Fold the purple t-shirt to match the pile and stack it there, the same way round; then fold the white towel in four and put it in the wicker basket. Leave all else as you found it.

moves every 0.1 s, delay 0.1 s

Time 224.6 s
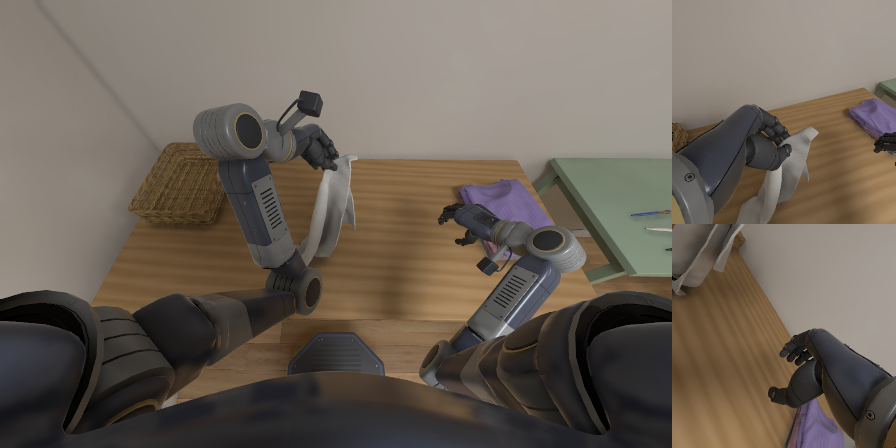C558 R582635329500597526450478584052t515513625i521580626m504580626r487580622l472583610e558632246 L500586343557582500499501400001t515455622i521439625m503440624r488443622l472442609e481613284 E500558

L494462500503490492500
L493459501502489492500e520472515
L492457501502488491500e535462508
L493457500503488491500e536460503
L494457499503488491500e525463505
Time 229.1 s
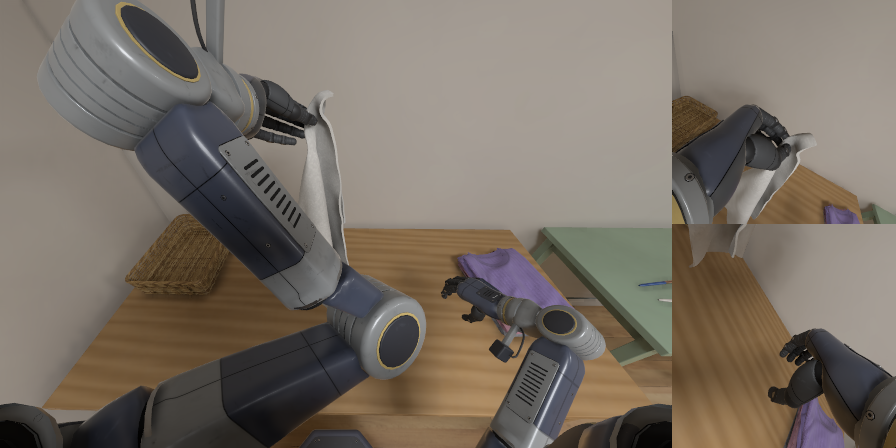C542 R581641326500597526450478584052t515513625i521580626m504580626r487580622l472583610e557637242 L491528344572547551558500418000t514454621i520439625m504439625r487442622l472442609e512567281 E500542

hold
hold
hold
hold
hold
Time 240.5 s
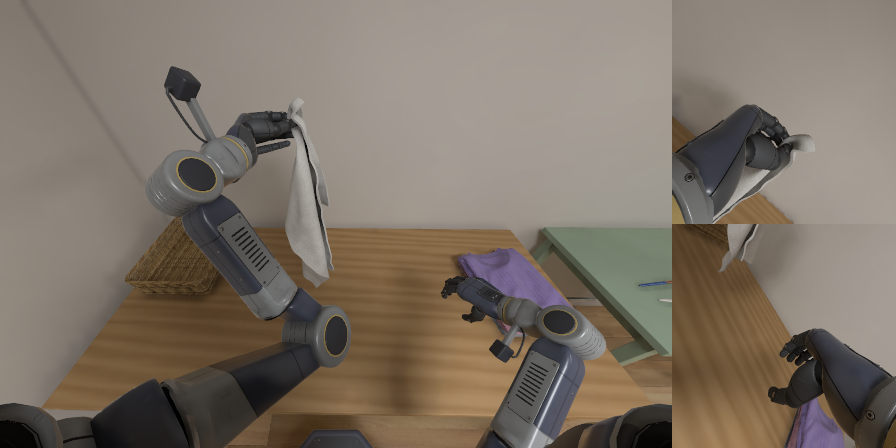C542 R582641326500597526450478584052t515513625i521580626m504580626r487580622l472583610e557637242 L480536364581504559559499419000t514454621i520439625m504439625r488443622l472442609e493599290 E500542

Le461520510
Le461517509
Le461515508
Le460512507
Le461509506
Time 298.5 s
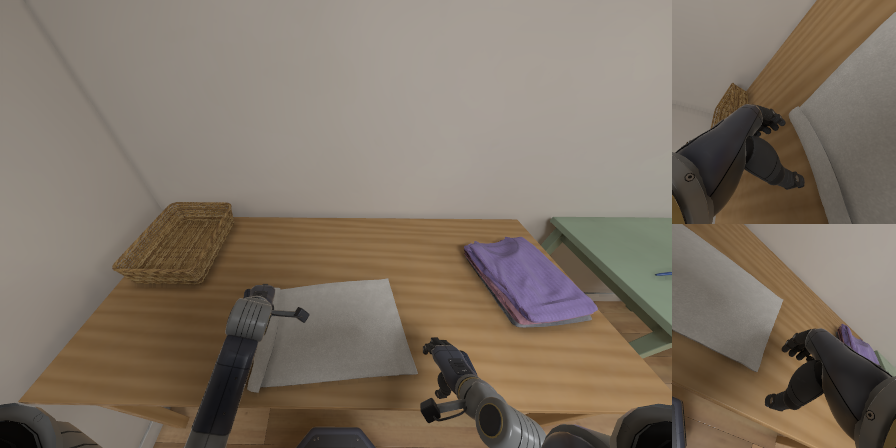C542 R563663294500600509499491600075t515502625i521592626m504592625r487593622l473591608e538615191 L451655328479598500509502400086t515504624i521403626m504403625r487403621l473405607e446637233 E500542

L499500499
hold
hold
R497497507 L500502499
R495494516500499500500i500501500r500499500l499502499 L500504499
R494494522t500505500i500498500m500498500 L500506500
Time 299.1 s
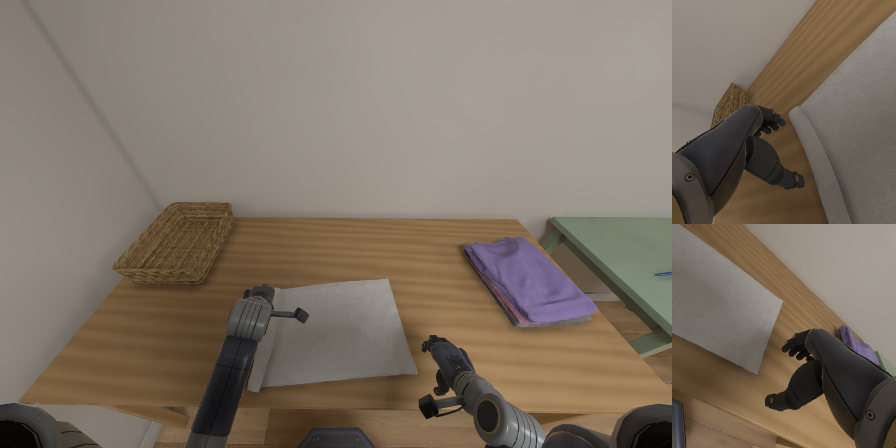C542 R562662296500600509499491600075t515502625i521592626m504592625r487592622l473591608e538616193 L451656328479598500509502400086t515504624i521403626m504403625r487403621l473405607e446637233 E500542

R493495525t500501500i500499500m500499500 L500508500
R492496527499499500500t500503500i500499500m500498500 L500509500
R491497528499498500500t500499500m500499500l500503499 L500508499m500499500r500499500l499496498
R489497529 L500509499
R489499530500498500500i500501500r500498500l500501500 L500510499t500501500i500499500
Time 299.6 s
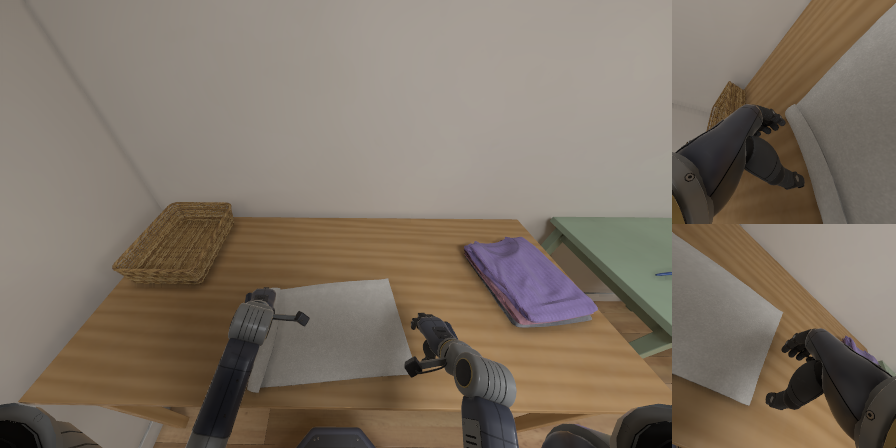C542 R557660311500600507497493600071t515504625i521591626m504590625r487592622l473591608e543627206 L451660328479598500509502400086t515504624i521403626m504403625r487402621l473405607e445636231 E500542

R489502529499498500500t500504500i500499500m500499500 L500510499
R488504528499498500500t500502500i500498500m500498500r500498500l500498501 L500509499
R488507526499498500500t500503500 L500509499
R489510524499498500500t500510500i500495500m500496500r500498500 L500508499r500499500
R490512522500498500500t500501500i500501500m500499500 L500508498
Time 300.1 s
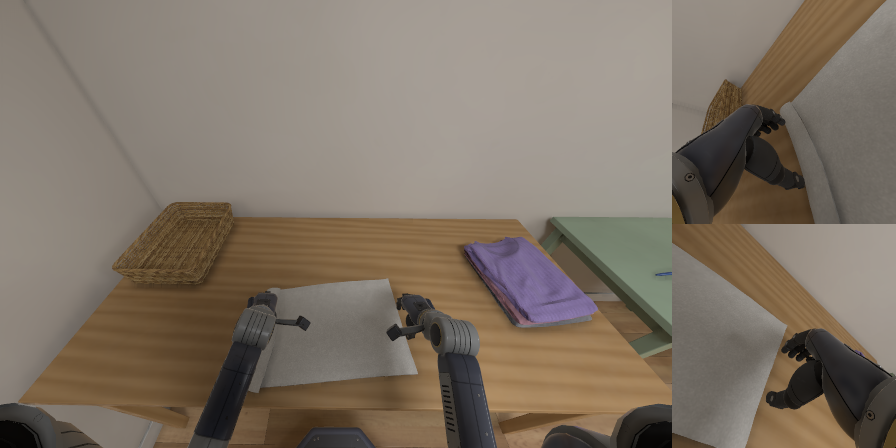C542 R551663327500600505493495600067t515507625i521589626m504588625r487589622l473590609e550635223 L451666328479598500509502400088t515505624i521402626m504402625r487402622l473405607e445636229 E500542

R491512520500498500500t500505500i500497500m500497500r500498500l500499500 L500508499
R492512516t500496500i500499500m500499500 L500506499
R493510513500499500500m500501500l499501500 L500505499
R496506507m500501500l499504499
hold
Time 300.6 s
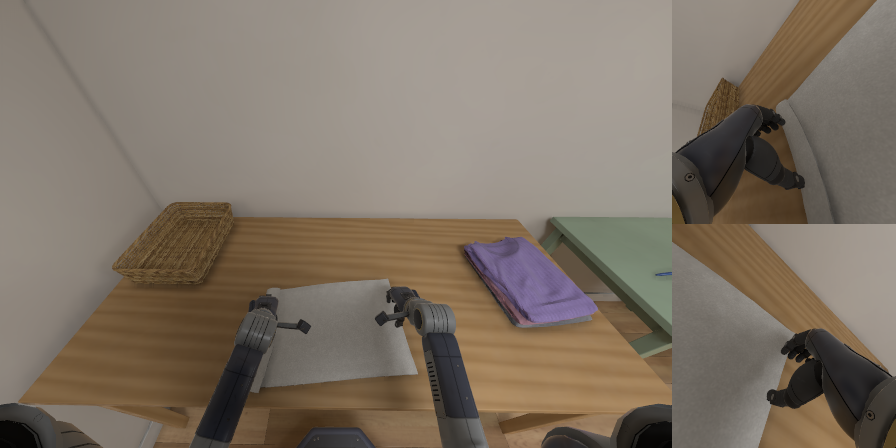C542 R547669336500600504490496599063t515508625i521586626m504587625r487587622l473588610e553637232 L451670327479598500509502400088t515505624i521402626m504402625r487401622l473405607e444636227 E500542

Rl500501500
Rl500499500
hold
hold
R499499499
R499499498
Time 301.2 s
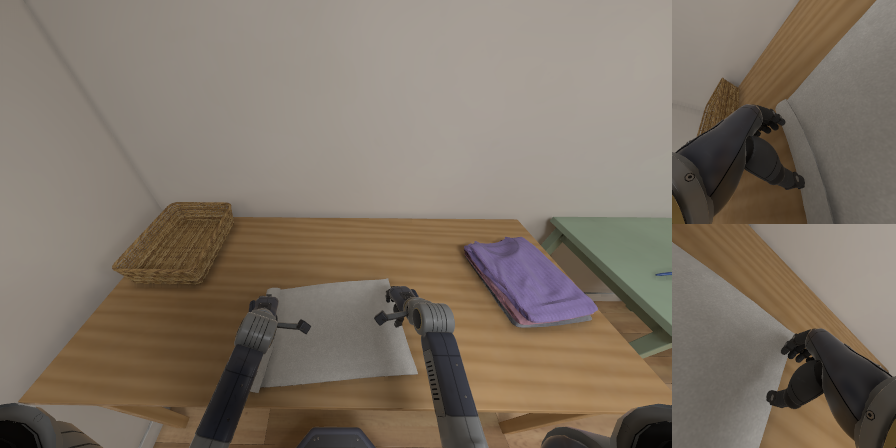C542 R547669336500600504490496599064t515508625i521586626m504587625r487587622l472589609e553637233 L451669327479598500509502400088t515505624i521402626m504402625r487401622l473405607e444636227 E500542

hold
hold
hold
R500505500 L500505499499499500500
R500511500499500500500 L501510499
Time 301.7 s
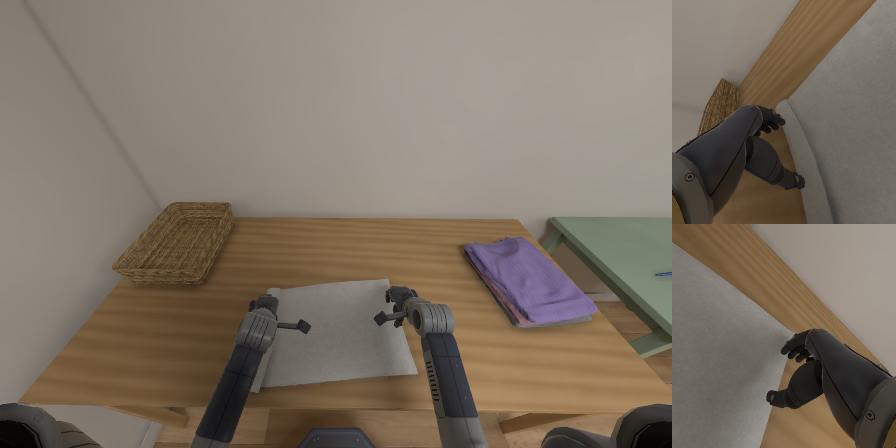C542 R546669336500600504490496599064t515508625i521586626m504587625r487587622l472589609e553637233 L451670327479598500510502400088t515505624i521402626m504402625r487401622l473405607e444636227 E500542

R500514500 L501512499
R500515500 L501513499
R500515500 L500512499
R500513500 L500511499
R500510500 L500509499
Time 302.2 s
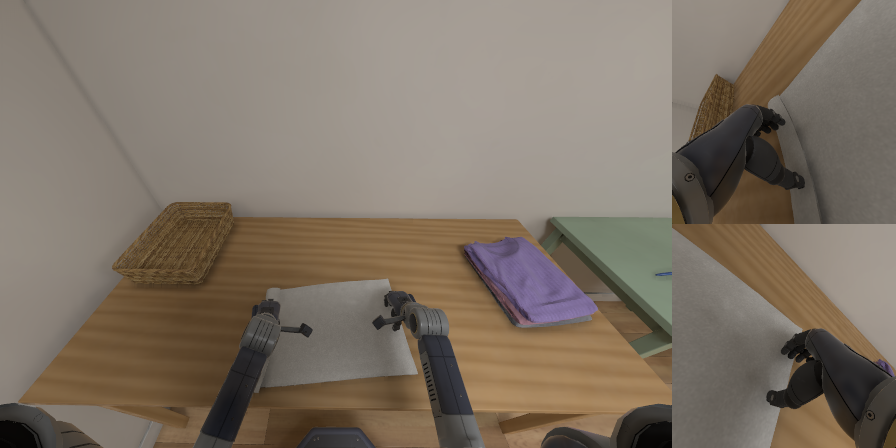C542 R546678337500600503490497599064t515508625i521586626m504587625r487587622l472589609e553637232 L451677327479598499510501401088t515505624i521402626m504402625r487401622l473405607e444636227 E500542

R500508499 L501507499
R500505499 L501504499
R500503499 L500502499
L496501498
L492501498
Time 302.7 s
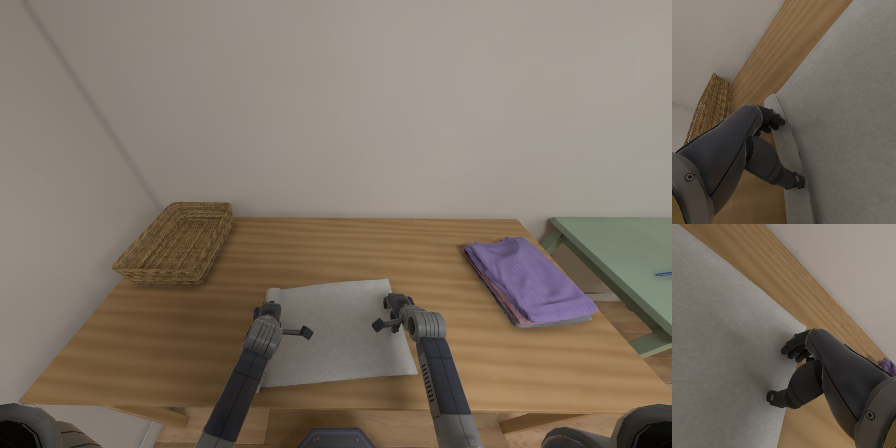C542 R546681337500600503490497599064t515508625i521586626m504587625r487587622l472589609e553637232 L451680327479598499510501401088t515505624i521402626m504402625r487401622l473405607e444635226 E500542

L491500499
Rt500499500 L490499499
Rt500499499 L490500498
L491500498
L491499498
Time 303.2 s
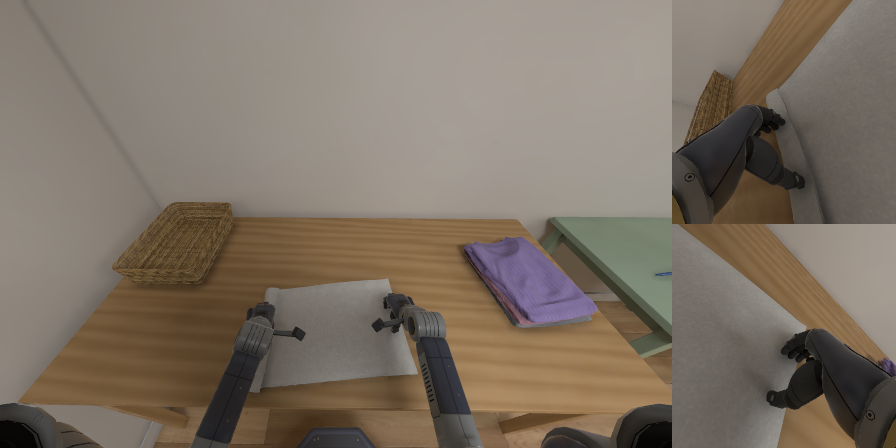C542 R546681337500600503490497599064t515507624i521586626m504587625r487587622l472589609e553637232 L446680327479598499510501401088t515505624i521402625m504402625r487401622l473405607e444635225 E500542

Rt500499500 L491499498
L491500498
L490500498
L490500498
L491500498
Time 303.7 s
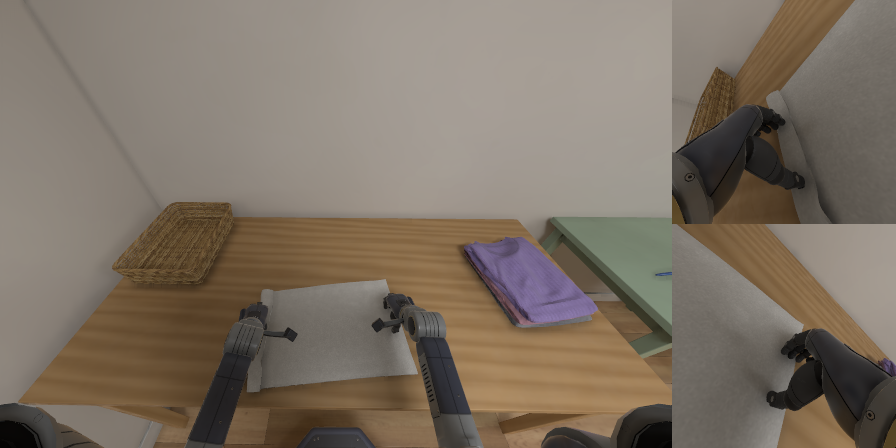C542 R546681337500600503490497599065t515507624i521586626m504587625r487587622l472589609e553637232 L441680326479598499510501401088t515505624i521402626m504401625r487401622l473405607e444635223 E500542

L491500499
L491500499
L491500498
Rt500500501 L491500498
L491499499i499500500
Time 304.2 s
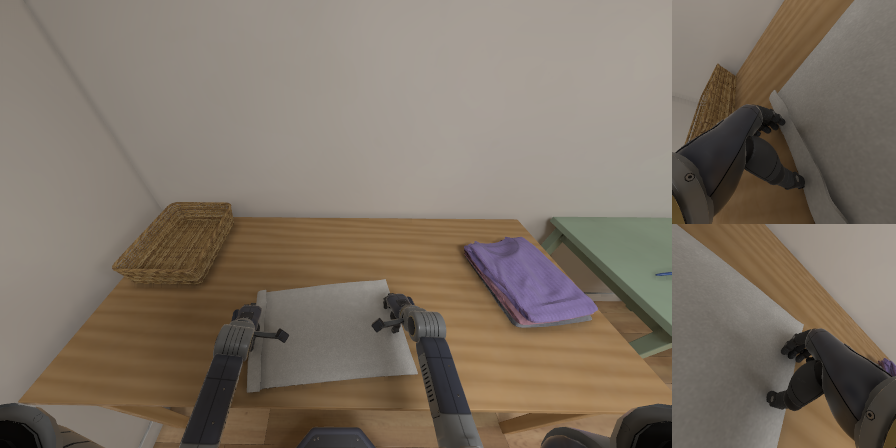C542 R546681337500600503490497599065t515507624i521586626m504587625r487587622l472589609e553637232 L436680326479598499510501401088t515505624i521402626m504402625r487401622l473405607e445635223 E500542

L491499498
Rt500499500 L491499498
Rr500497500l500498500 L491500499
Rt500504500i500498500m500498500r500494500l500495500 L491500499
Rt500508500i500496500m500497500 L491499498
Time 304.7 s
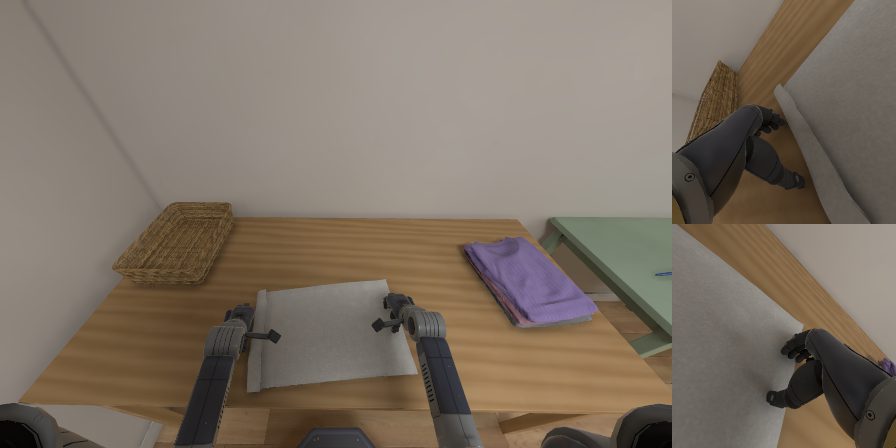C542 R546681337500600503490497599064t515507625i521586626m504587625r487585622l473587609e553637232 L431680325479598499510501401088t515505624i520402625m504402625r487401622l473405607e446635222 E500542

Rt500510500i500495500m500497500l500497500 L491499498
Rt500506500m500497500r500497500l500497500 L492500498
R501500500i500497500m500496500r500495500l500495500 L491500499
Ri500497500m500496500r500494500l500495500 L491499499
Rl500496500 L492495499
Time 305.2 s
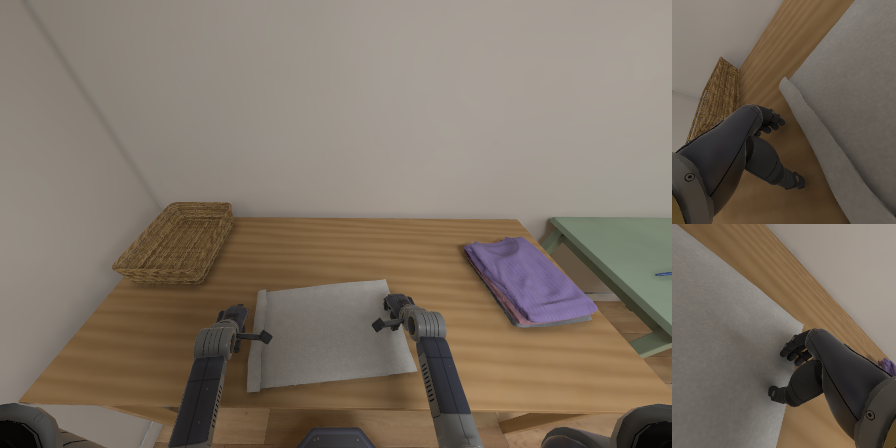C542 R547681337500600503490497599051t515515625i521580626m504581625r487578622l472580609e553637232 L426680325479598499510501401088t515505624i520402625m504402625r487401622l473405607e446635222 E500542

Rm500497500r500497500l500497500 L493491498
R500500499i500499500r500497500l500497500 L495488498
Ri500499500m500498500 L497485499
Ri500498500m500498500l500498500 L500483500
Rr500498500l500498500 L501483499
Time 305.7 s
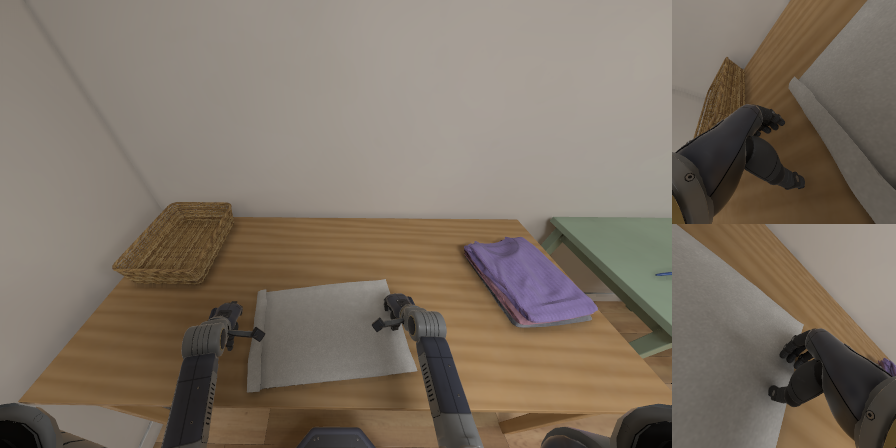C542 R547681337500600503490497599048t515515625i521578626m504578625r487573622l472575609e553637232 L423674325479598499510501401088t515505624i520402625m504402625r487401622l473405607e447635223 E500542

Rt500502500 L501489499
Ri500499500m500499500l500498500
Rr500499500
Ri500499500m500499500
Rm500499500r500499500 L501499499501500501500
Rt500502500i500499500m500498500r500499500l500499500 L505498500502501502500
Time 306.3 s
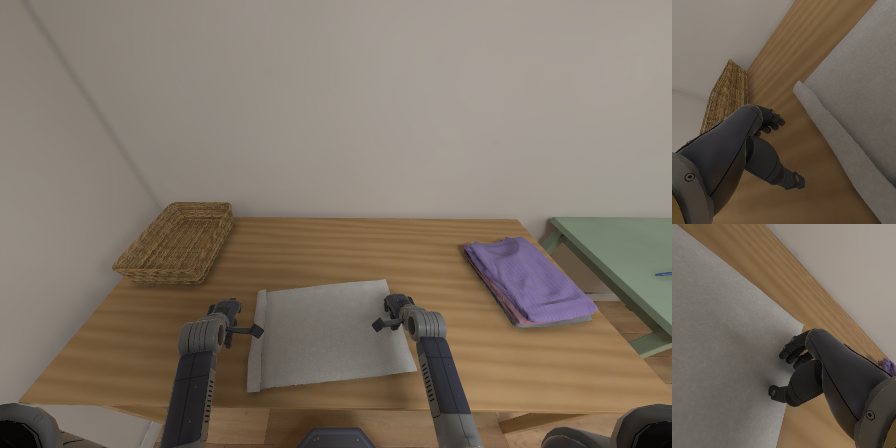C542 R547681337500600503490497599046t515515625i521576626m504576625r488571622l472572609e553637232 L424670325479598499510501401088t515505624i520402625m504402625r487401622l473405607e447635224 E500542

L509497500504501503500
Rt500503500i500499500r500499500 L513496500506501505500
Ri500499500r500499500l500499500 L517496500508502506500
Ri500498500m500499500r500499500 L521497501508502506500
Rt500503499r500499500l500499500 L524498501509502506500
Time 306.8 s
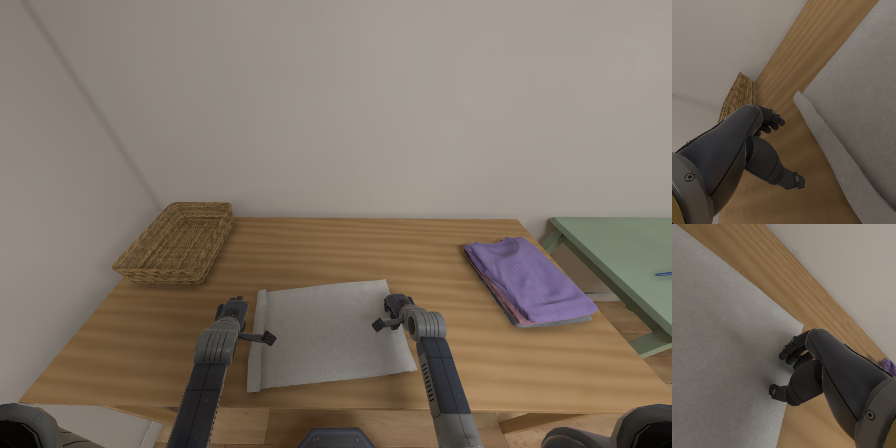C542 R546681337500600503490497599043t515517625i521575626m504574625r488569622l472571609e553637232 L430669326471595509507512401088t515505624i520402625m504402625r487401622l473405607e445633218 E500542

Rm500498500r500498500l500498500 L526499501509502507500
Ri500499500 L527501502508502507500
L527503502507502505500
Rt500501500 L526505502506502504500
L524512502
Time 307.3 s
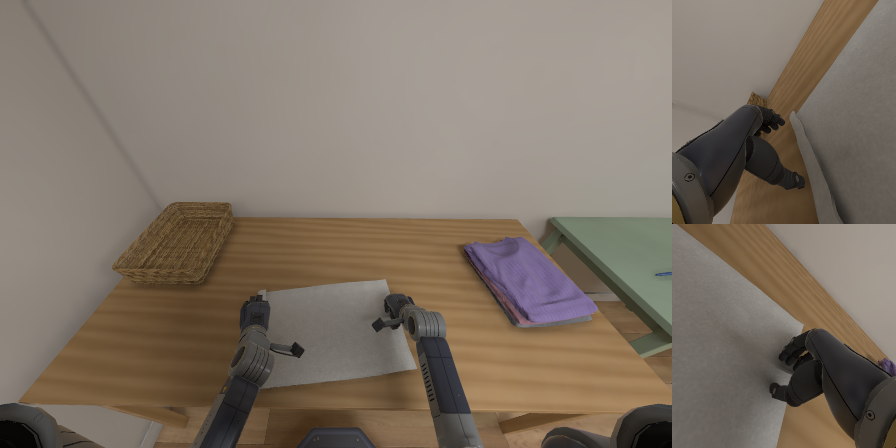C542 R546681337500600503490497599038t515519624i521573626m504572625r488567622l472569609e553637232 L444669328461589525501527404088t515505624i520402625m504402625r487401622l473405607e441632214 E500542

L521519502
L512519500
Rt500501500i500499500 L502513499
L496507499
L494503498
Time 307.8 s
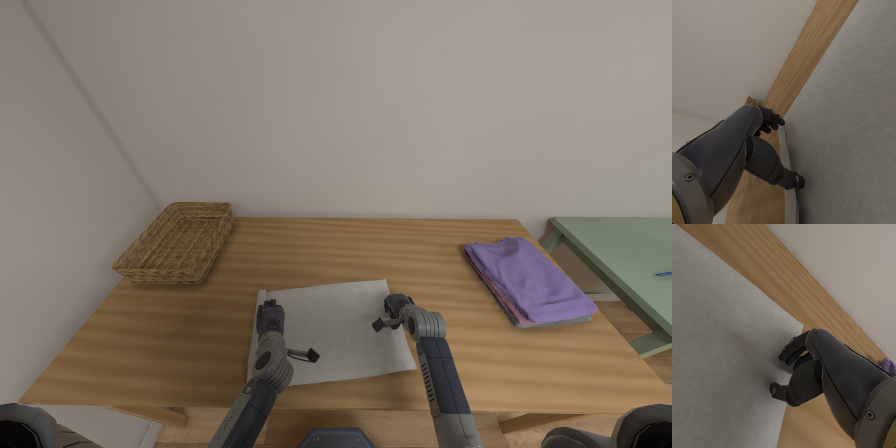C542 R546681337500600503490497599038t516519624i521572626m504572625r488567622l472569609e553637232 L450677329460588526500529404088t515505624i520402625m504402625r487401622l473405607e441633217 E500542

Rt500502500m500499500r500499500 L493501498
Rl500499500 L493500498
L493500498
Ri500499500 L493499498
L494498498
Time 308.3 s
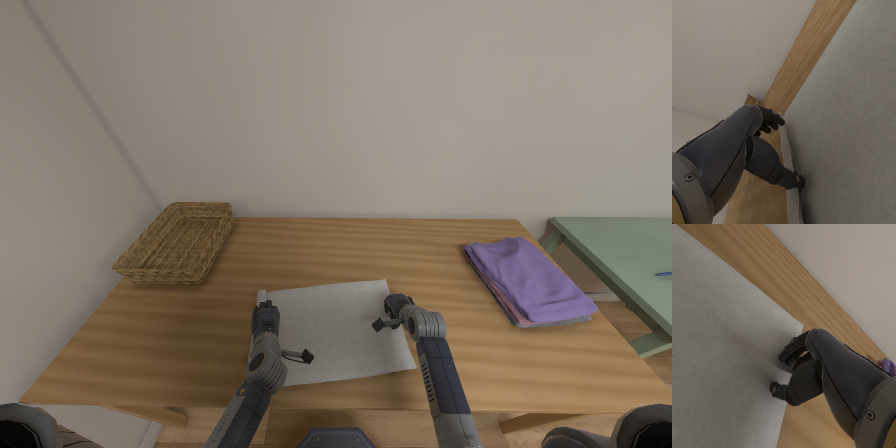C542 R546681337500600503490497599036t516520624i521572626m504571625r488566622l472568609e553637232 L447678328460588526501528404088t515505624i520402625m504402625r487401622l473405607e441632216 E500542

L495497499
Rm500499500r500499500l501499500 L495495499501500500500
L495495498
L494495498
Rt499502500 L494495499
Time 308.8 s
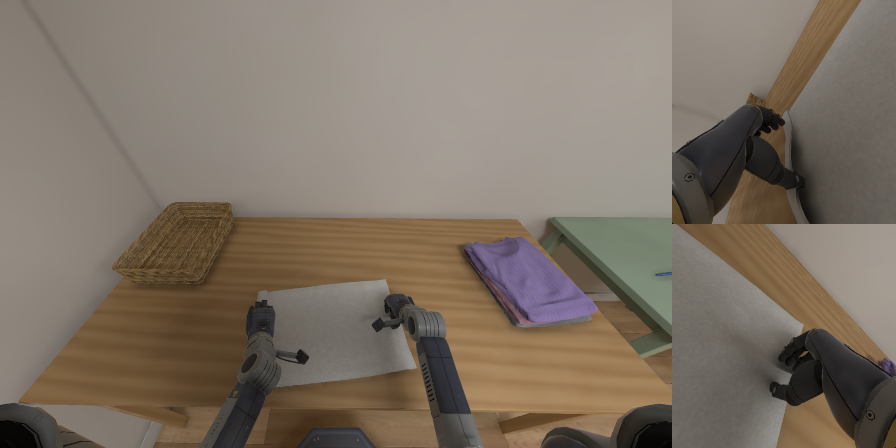C542 R546681337500600503490497599036t516520624i521571626m504570625r488565622l473567609e553637232 L444676328460588526501529404088t515505624i520402625m504402625r487401622l473405607e441631214 E500542

L493495498
Ri500499500 L491496498
Rm500499500l500499500 L490498498
Rr500499500 L489499497
L489500497
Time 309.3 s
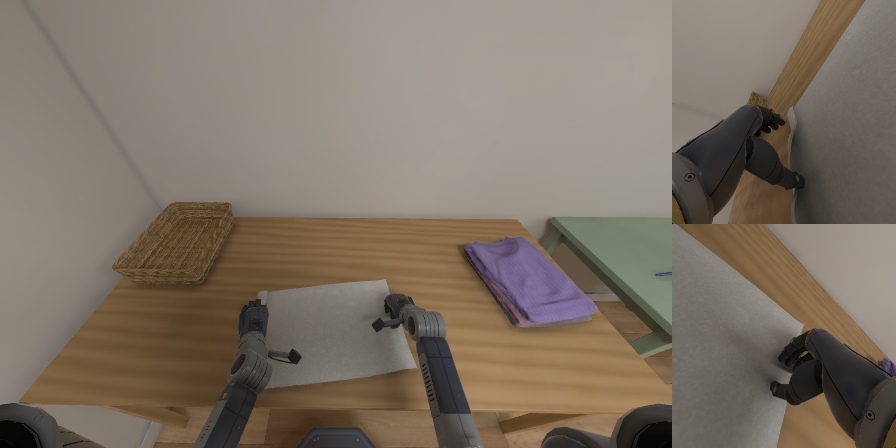C542 R546681337500600503490497599034t515522624i521570626m504570625r488565622l473567609e553637232 L439674327460588526501529404088t515505624i520402625m504402625r487401622l473405607e441631212 E500542

Rt500502500i500499500 L489501498
L489503498
Rm500499500 L490505497
Rr500499500l500499500 L491505498
Ri500499500 L492504498
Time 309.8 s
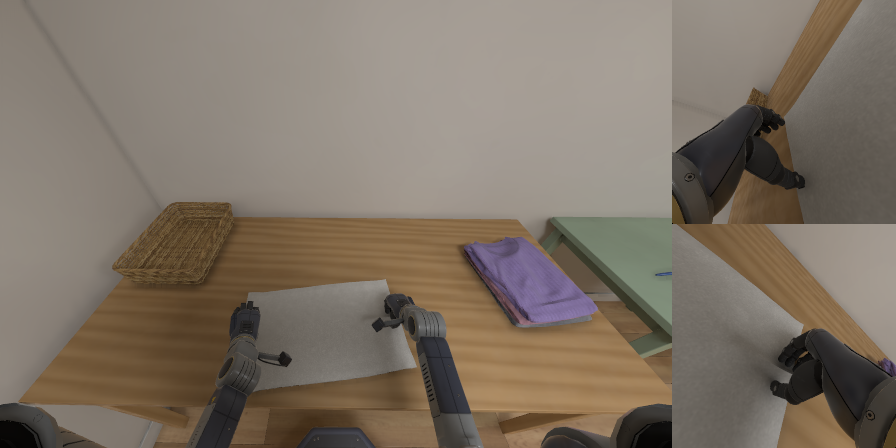C542 R546681337500600503490497599032t515523624i521570626m504569625r488564622l473566609e553637232 L433676326460588527501529404088t515505624i520402625m504402625r487401622l473405607e442630210 E500542

L495502498
Rt500502500m500499500l500499500 L498500499
hold
Rr500499500
Ri500499500m500499500l500499500
hold
Rr500499500 L500497499499499498500t500498500i500501500m500501500r500501500l500498499
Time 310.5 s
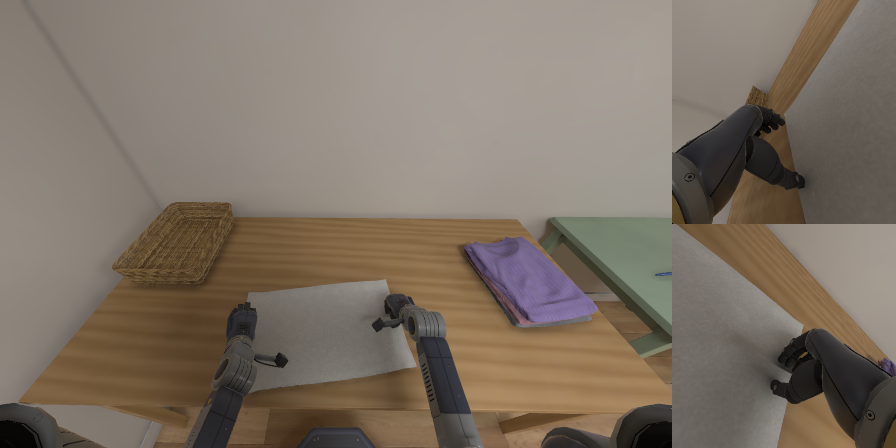C542 R546681337500600503490497599030t516524625i520569626m504568625r488563622l473565609e553637232 L431677326460588526501529404088t515505624i520402625m504402625r487401622l473405607e442630210 E500542

Rt499502500i501499500 L501494499497499495500t500493501i500503501m500502500l500497499
Rm500499500 L501491499496499492500t500499500i501501500m500501500r500503500l500499500
Rl500499500 L502490498494498490500t500491501i500505501m500503500r500503500
Rt500502500i500499500m500499500r500499500 L502491498493498489500t500500499i500501499m500503500r500503500l500503501
Rm500499500l500499500 L503494498493498487500t500499499i500502499m500504500r500504500
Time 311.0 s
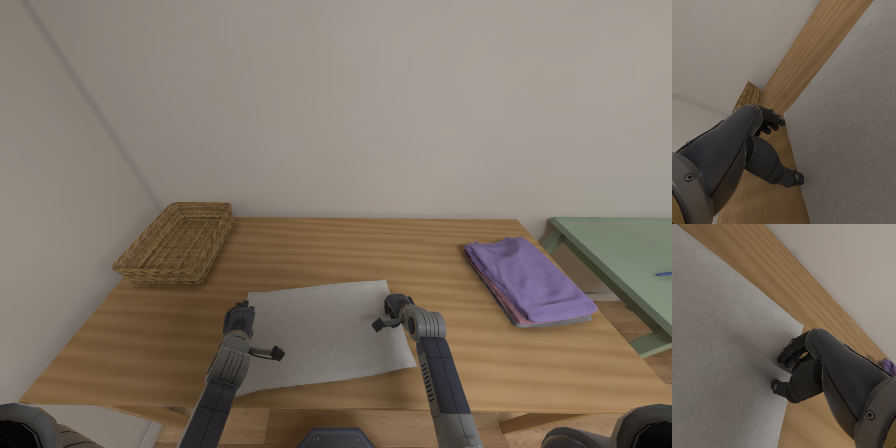C542 R546681337500600503490497599027t515525625i521567626m504567625r488562622l473564609e553637232 L432674326470593520506523403081t515500625i521404626m504404625r487404621l473404607e441631212 E500542

Ri500498500r500499500l500499500 L503497498493498487500t500499499i500502499m500505500r500505500l499503501
Rt500502500m500499500r500499500 L503499498493499487500t500497500i500505500m500505500r500505500l499500500
Rm500498500r500499500l500499500 L503500499494499488500t500495500i500506500m500505500r500505500l499501500
Ri500499500r500499500l500499500 L503502498495499489500t500495500i500503500m500501500
Rt500502500i500498500r500498500l500499500 L502502498496500493500t500486500i500506501m500503500
